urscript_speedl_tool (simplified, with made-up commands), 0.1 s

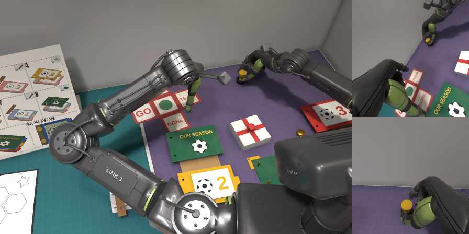R 244 843 844, -57 82 2, 3 -1 100, 27, tips 15 17 124, 15 76 125, 6 44 74, -10 40 66, -21 39 60. L 51 708 627, 1 100 0, -26 1 -97, 72, tips 15 12 123, 16 -105 124, 7 -43 75, -10 -40 66, -21 -39 60. Base. Camera 885, 0 80 61, 100 0 0

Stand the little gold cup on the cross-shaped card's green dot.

right: speedl(in_tool([0.000, 0.000, 0.000, 0.00, 0.00, 0.00]), a=5)
right: rq_move(211)
right: set_thumb([-0.001, 0.120, 0.000])
right: set_index([0.003, -0.116, 0.000])
right: set_middle([0.000, 0.000, 0.000])
right: set_ring([0.000, 0.000, 0.000])
right: set_little([0.000, 0.000, 0.000])
left: speedl(in_tool([0.000, 0.000, 0.000, 0.00, 0.00, 0.00]), a=5)
left: rq_move(64)
left: set_thumb([0.000, 0.000, 0.000])
left: set_index([0.000, 0.000, 0.000])
left: set_middle([0.000, 0.000, 0.000])
left: set_ring([0.000, 0.000, 0.000])
left: set_little([0.000, 0.000, 0.000])
set_base([0.000, 0.000, 0.00])
